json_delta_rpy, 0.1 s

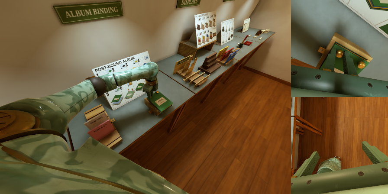R 305 -433 421, 42 -10 -90, -21 -98 1, 110. L 534 199 88, 0 -1 -100, 99 -15 0, 19. Base. Head 26 49. Camera 112 34 590, 59 28 -75, 43 -90 0

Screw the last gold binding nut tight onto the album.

{"left": {"position": {"x": -0.4, "y": -0.3, "z": -0.1}, "rotation": {"roll": 0.2, "pitch": 0.0, "yaw": -11.2}, "grip": 0.00}}
